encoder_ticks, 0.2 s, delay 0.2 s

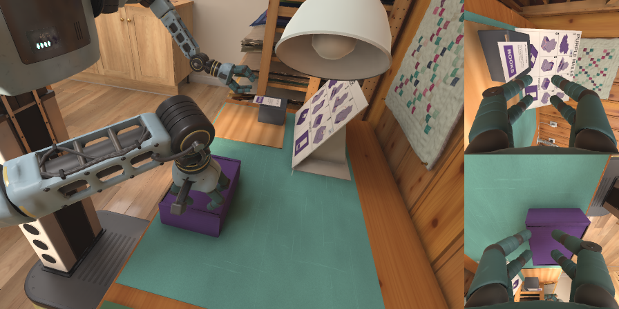R joints 45 39 -51 98 71 -86 -134, 479 -121 850, 1 34 -94, -100 2 0, 29, tips 19 -23 131, 19 23 131, -19 23 131, -19 -23 131. L joints 70 96 -121 99 -91 -37 -5, 469 516 864, 97 -2 -24, 24 -1 97, 27, tips 19 22 131, 19 -22 131, -19 -22 131, -19 22 131. Torso joints 678. Base. Camera 601 -494 1246, -14 79 -59, 97 22 7
2562,2494,1465,3169,2860,1075,526,29,19,-23,131,19,23,131,-19,23,131,-19,-23,131,2845,3142,674,3173,1017,1632,1996,27,19,22,131,19,-22,131,-19,-22,131,-19,22,131,678,0,0,2048

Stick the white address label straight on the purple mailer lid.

2563,2494,1465,3168,2860,1074,526,30,19,-23,131,19,23,131,-19,23,131,-19,-23,131,2853,3149,660,3106,922,1620,2113,28,19,22,131,19,-22,131,-19,-22,131,-19,22,131,678,0,0,2048
